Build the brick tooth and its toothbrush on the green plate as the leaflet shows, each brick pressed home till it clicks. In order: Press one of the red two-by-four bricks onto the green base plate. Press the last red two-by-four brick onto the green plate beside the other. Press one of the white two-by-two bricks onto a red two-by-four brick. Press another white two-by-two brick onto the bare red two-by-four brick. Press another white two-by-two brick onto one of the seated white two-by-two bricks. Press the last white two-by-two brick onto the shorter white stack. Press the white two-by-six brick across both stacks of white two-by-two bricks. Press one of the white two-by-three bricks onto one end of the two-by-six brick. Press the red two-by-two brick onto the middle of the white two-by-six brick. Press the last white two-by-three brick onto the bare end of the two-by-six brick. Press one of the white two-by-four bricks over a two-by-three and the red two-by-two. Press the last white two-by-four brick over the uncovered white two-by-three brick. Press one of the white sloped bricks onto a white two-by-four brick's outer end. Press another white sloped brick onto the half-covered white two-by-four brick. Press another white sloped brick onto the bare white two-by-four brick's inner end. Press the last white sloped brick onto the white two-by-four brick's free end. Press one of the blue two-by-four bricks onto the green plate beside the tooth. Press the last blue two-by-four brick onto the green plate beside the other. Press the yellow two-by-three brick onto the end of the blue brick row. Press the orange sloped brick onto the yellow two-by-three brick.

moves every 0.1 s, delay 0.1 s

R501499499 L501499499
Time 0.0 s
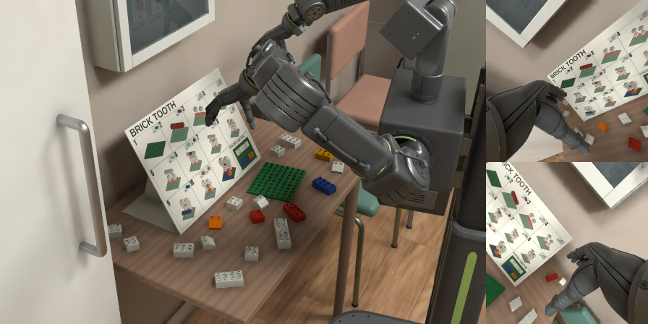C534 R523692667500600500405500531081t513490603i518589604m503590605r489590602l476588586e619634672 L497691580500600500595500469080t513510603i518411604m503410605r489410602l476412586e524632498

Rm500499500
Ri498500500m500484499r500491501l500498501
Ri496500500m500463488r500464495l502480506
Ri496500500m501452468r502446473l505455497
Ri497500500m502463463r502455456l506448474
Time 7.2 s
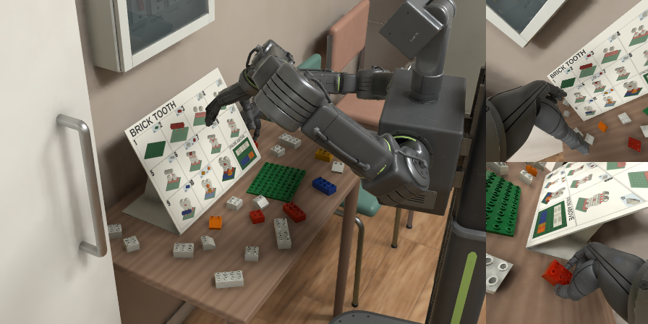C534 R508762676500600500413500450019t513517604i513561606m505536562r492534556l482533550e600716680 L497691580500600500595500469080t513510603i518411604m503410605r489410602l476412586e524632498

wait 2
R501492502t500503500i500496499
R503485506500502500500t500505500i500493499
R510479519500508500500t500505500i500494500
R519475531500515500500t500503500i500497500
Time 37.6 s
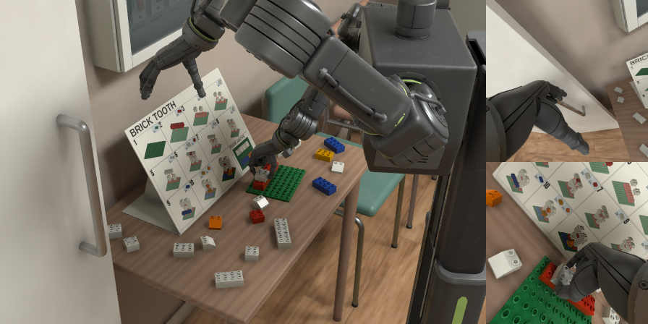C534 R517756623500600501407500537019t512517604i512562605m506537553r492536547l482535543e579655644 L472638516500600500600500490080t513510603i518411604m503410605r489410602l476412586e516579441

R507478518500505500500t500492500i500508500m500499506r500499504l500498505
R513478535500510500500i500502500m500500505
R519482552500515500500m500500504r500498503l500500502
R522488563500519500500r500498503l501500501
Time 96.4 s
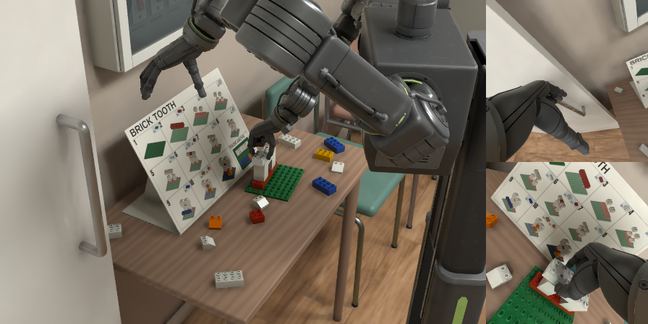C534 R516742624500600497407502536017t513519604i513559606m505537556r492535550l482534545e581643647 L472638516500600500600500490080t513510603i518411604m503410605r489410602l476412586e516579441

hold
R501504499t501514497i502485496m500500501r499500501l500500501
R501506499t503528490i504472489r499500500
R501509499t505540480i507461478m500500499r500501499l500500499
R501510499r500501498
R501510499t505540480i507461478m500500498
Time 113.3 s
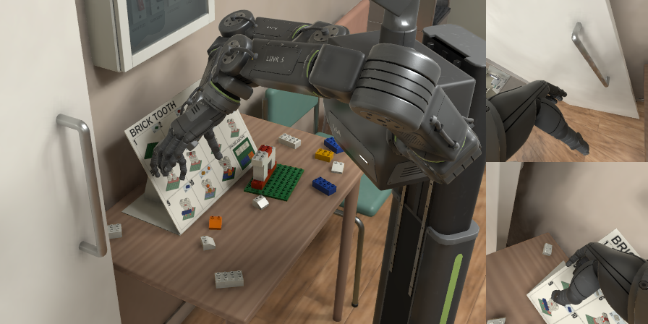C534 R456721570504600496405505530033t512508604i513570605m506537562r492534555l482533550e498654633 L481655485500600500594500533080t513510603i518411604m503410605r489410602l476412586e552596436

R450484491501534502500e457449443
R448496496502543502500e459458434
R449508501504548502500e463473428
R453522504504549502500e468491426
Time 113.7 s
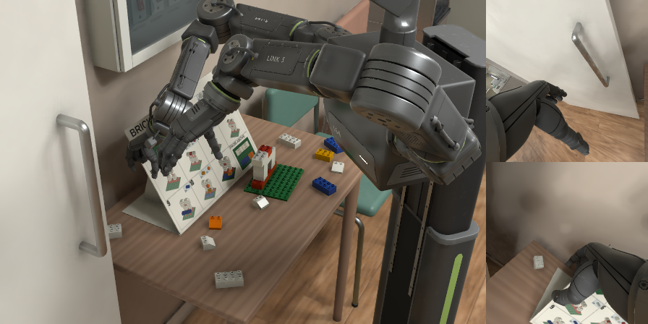C534 R440717567502600495423505563033t512508604i513570605m506537562r492534555l482533550e485640615 L481655485500600500594500533080t513510603i518411604m503410605r489410602l476412586e552596436

R458538505504546501500e474511427
R465552504503540501500e480532433
R473563503502531501500e488550441
R482569502501522501500e495561450
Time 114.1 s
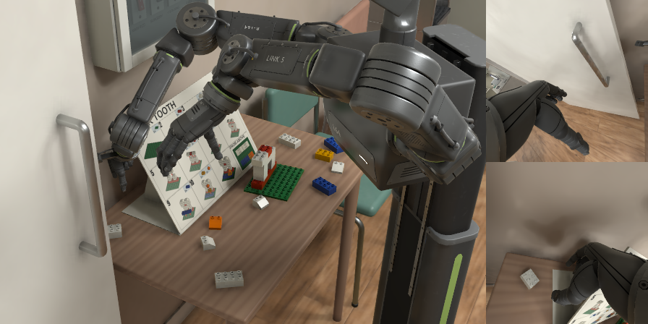C534 R426729569500600499463501593033t512508604i513570605m506537562r492534555l482533550e477646593 L481655485500600500594500533080t513510603i518411604m503410605r489410602l476412586e553596436

R490571502501514501500
R496565501
R500551501500503500500
R503535501500501500500
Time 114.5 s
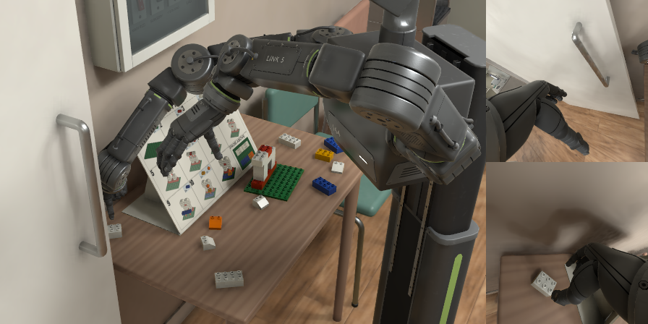C534 R421750569500600500479500598033t512508604i513570605m506537562r492534555l482533550e478664581 L481655485500600500594500533080t513510603i518411604m503410605r489410602l476412586e553595436

hold
R503509501
hold
hold
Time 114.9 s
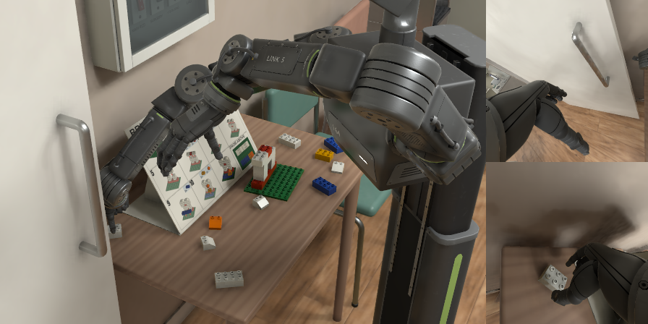C534 R422757569500600500480500598033t512508604i513570605m506537562r492534555l482533550e479669579 L481655485500600500594500533080t513510603i518411604m503410605r489410602l476412586e553595436

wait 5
R502499501
hold
R502499501
hold
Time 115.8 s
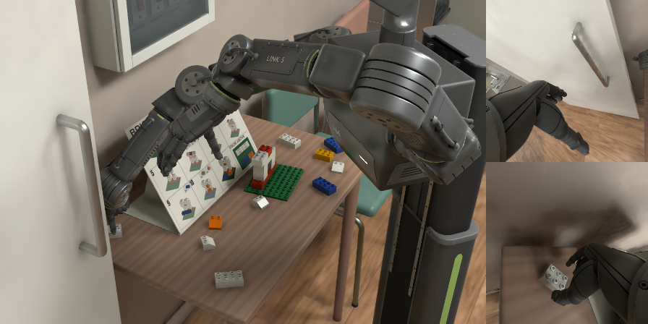C534 R422757570500600500479500598033t512508604i513570605m506537562r492534555l482533550e479669579 L481655485500600500594500533080t513510603i518411604m503410605r489410602l476412586e553595436

hold
R503505500t500506500i500495500
R504510499i500494500
R504514499
R503514499t500504500i500495500
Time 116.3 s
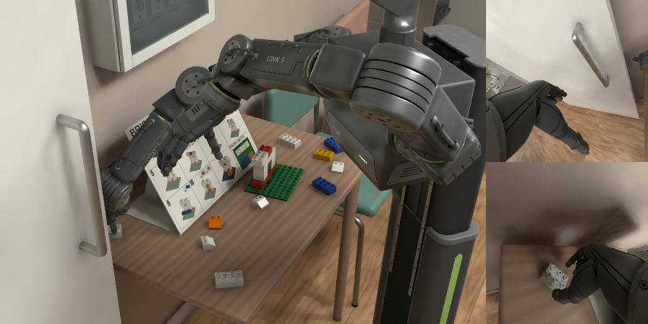C534 R422760569500600500479500598025t512513604i513565605m506537562r492534555l482533550e480671578 L481655485500600500594500533080t513510603i518411604m503410605r489410602l476412586e553595436

Rt500504500i500496500
R502504500
R502501500i500497500
Rt501514498i502486497m500500499r500500498l500500499
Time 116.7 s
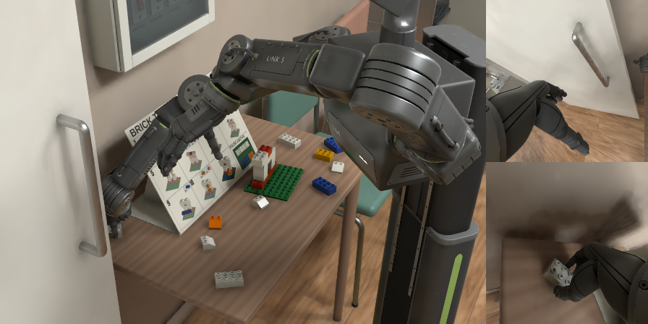C534 R423763569500600500479500598020t513516604i513562605m506537562r492534555l482533550e481674576 L481655485500600500594500533080t513510603i518411604m503410605r489410602l476412586e553595436

Rt500501500i500498500m500500501r500499500l500500501
Rt501509498i501491498m500500499r500500499l500500499
Rt501512497i501488497m500500497r500500497l501500498
Rt501510498i501490498m500500497r500500497
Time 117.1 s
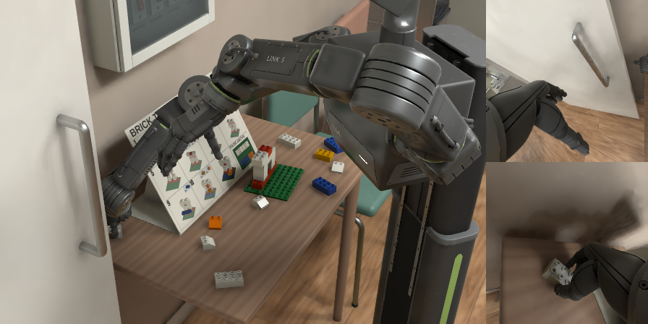C534 R423763569500600500479500598016t513519604i513559605m506537562r492534555l482533550e481674576 L481655485500600500594500533080t513510603i518411604m503410605r489410602l476412586e553595436

Rt500508499i501492498m500500497
Rt500506499i501494499m500500497r500500498l500500498
R502494500t500505499i501495499r500500498
R502485500m500500497r500500498l500500498
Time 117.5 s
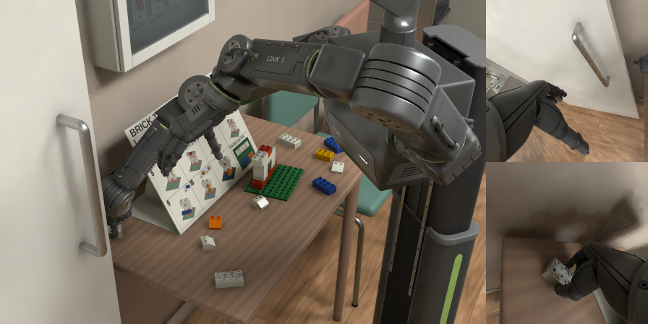C534 R423762569500600500479500598017t513519604i513559605m506537557r492534551l482533546e481673576 L481655485500600500594500533080t513510603i518411604m503410605r489410602l476412586e553595436

R502469500500498500500t500504499r500501498l500501499
R503450500499496500500t500504500
R506435499498492499500i500496500e489443536
R510425499497487498500m500500501e493437541
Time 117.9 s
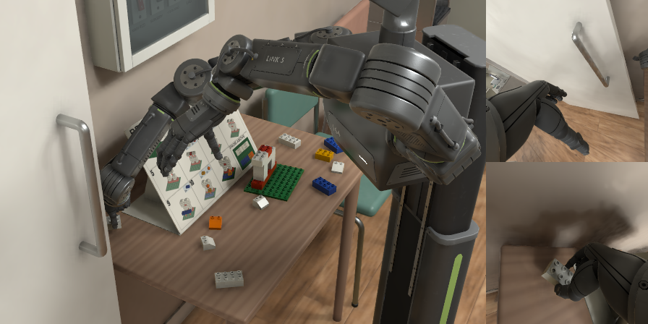C534 R423750569500600499476501597017t512518604i513559605m506537555r492535549l482534545e478661585 L481655485500600500594500533080t513510603i518411604m503410605r489410602l476412586e553595436

R515423498495479496500t501505499e501437547 Le499501499
R521426496494470494500t501506499i500494499r499500500e509443553
R526434495493461492500e515449553
R530445494493453490500
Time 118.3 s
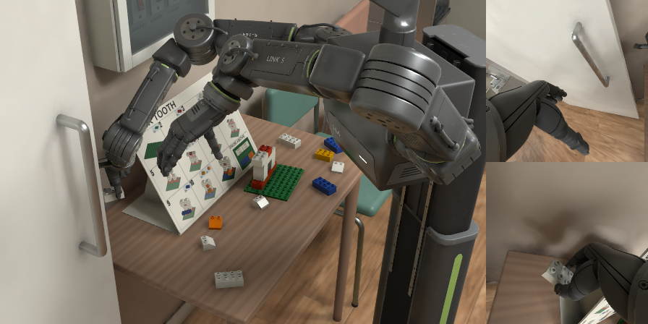C534 R429726568506600494449508586017t513519604i512559605m506537556r492535549l482534545e479642601 L481655485500600500594500533080t513510603i518411604m503410605r489410602l476412586e553596436

R532456493494448489500
R534467493495445489500
R536476493496443490500
R537484494498442492500e524504542
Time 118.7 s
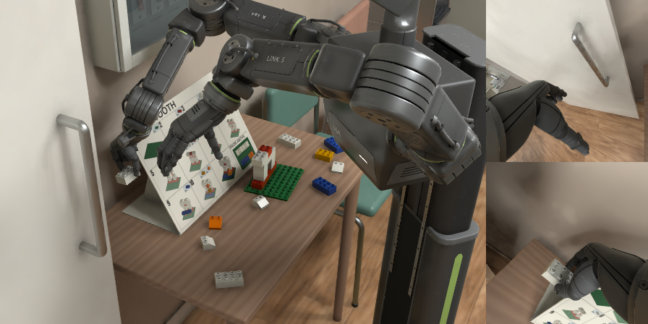C534 R439714566521598496412520542017t513519604i512559605m506537556r491535549l482534545e487634617 L481655485500600500594500533080t513510603i518411604m503410605r489410602l476412586e552596436

R538490496498442495500e525515541
R538495498499442497500
R538500500498442498500e526519535
R538504501497443499500e528519534
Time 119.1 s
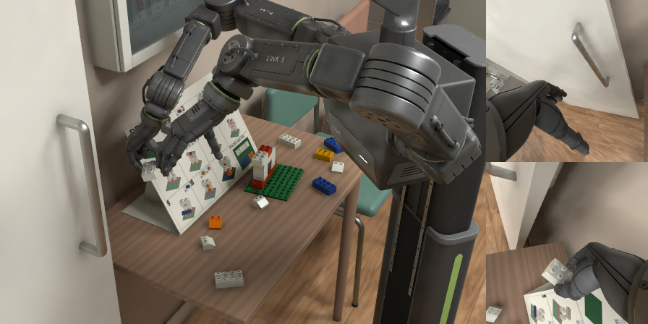C534 R453712565523597512407525473017t513519604i512559605m506537556r491535549l482534545e495638630 L481655485500600500594500533080t513510603i518411604m503410605r489410602l476412586e552595436

R538508503496444500500e527518529
R538510504495445501500e526514525
R537512505494447500500
R535514504494449500500
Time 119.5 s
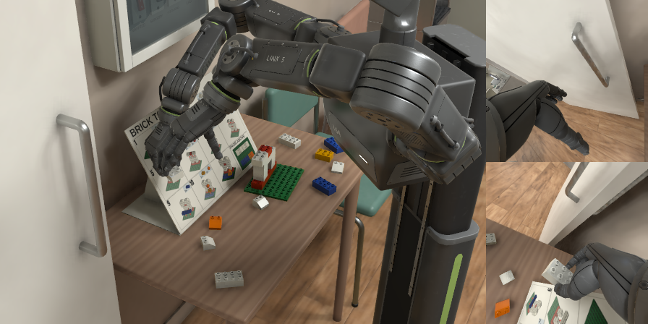C534 R463715567515597518434523428017t513519604i512559605m506537556r491535549l482534545e504643640 L481655485500600500594500533080t513510603i518411604m503410605r489410602l476412586e552595436

R533514504494451499500
R531514505494453499500t499506499r500500501
R531514505494453499500
R532514506495452498500
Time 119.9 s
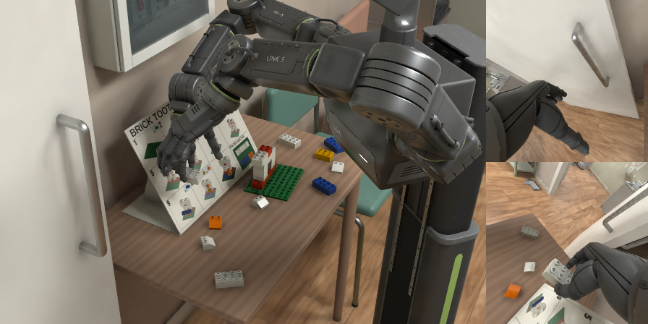C534 R473720568506598518481519404017t512519604i512559605m506537556r491534550l482534545e508646643 L481655485500600500594500533080t513510603i518411604m503410605r489410602l476412586e552595436

R533515506495449498500
R534515507495447497500
R535516507495445497500
R535516508495443497500
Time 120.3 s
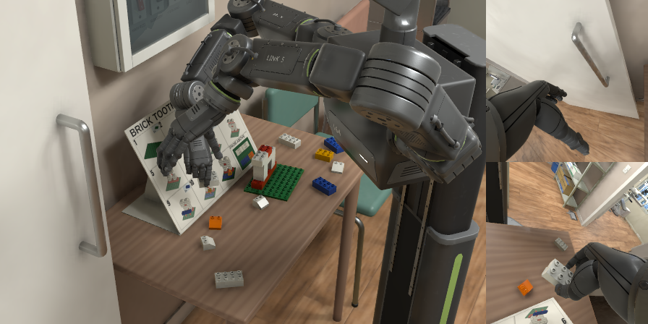C534 R483725571499599514537513408017t512519604i512559605m506537556r491534550l482534545e508648642 L481655485500600500594500533080t513510603i518411604m503410605r489410602l476412586e552595436

R535517509494442496500
R534518509494442496500
R534523510495443495500
R533530509495444495500e474508476
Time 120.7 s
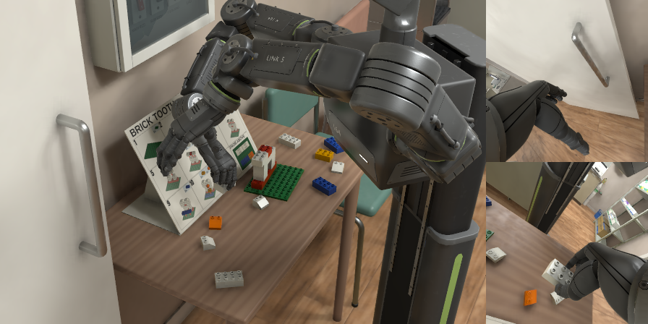C534 R494731573496600506585506448017t512519604i512559605m506537556r491534550l482534545e503650638 L481655485500600500594500533080t513510603i518411604m503410605r489410602l476412586e552595436

R530540509496449495500
R525551507497457496500
R518553505498468497500
R512546503499480498500
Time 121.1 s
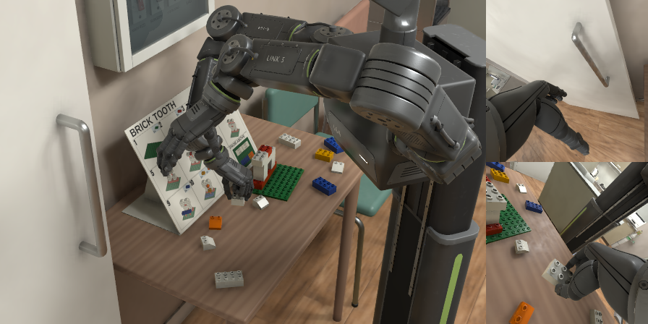C534 R502746576499600500600501497017t512519604i512559605m506537556r491534550l482534545e494656629 L481655485500600500594500533080t513510603i518411604m503410605r489410602l476412586e552596436

R507532501
R504517501
R502507500
hold
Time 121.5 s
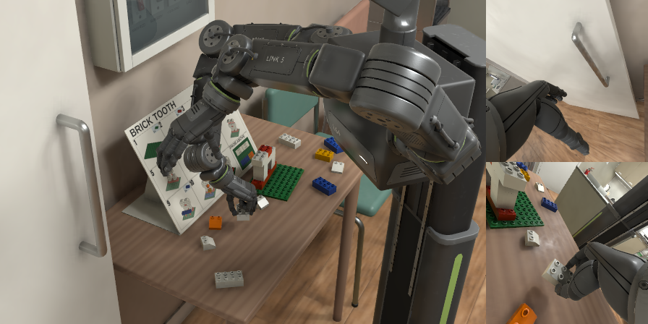C534 R504754576501600500600499506017t512519604i512559605m506537556r491534550l482534545e492660625 L481655485500600500594500533080t513510603i518411604m503410605r489410602l476412586e552596436

hold
Rt501505500
hold
hold
hold
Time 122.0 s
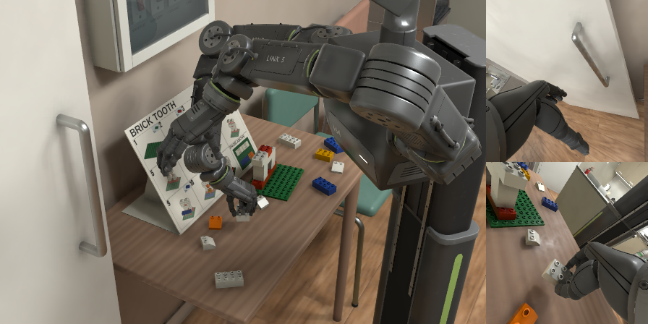C534 R504754576500600500600500506017t512518605i512559605m506537556r491534550l482534545e492661625 L481655485500600500594500533080t513510603i518411604m503410605r489410602l476412586e552596436

R500499499
hold
hold
hold
hold
